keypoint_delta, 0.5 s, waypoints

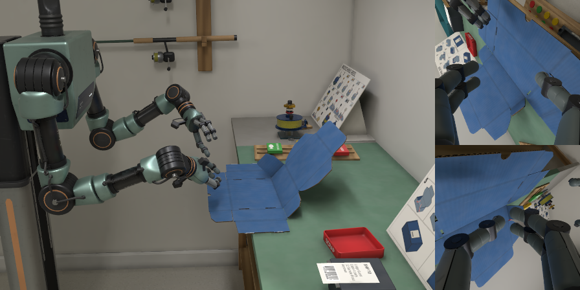R -18 575 1432, 50 48 72, -47 -56 69, 5, tips 0 -12 146, 12 11 147, -12 11 147. L -40 528 1603, 47 58 -66, -19 80 57, 73, tips 0 46 146, 12 -44 147, -12 -44 147. Base. Camera 664, -1 31 95, 100 2 0

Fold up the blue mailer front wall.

R504502503502503497498498503t500500500i500501500m500500500 L505503503499496497498503503t500500500i500499500m500499500 B502501500
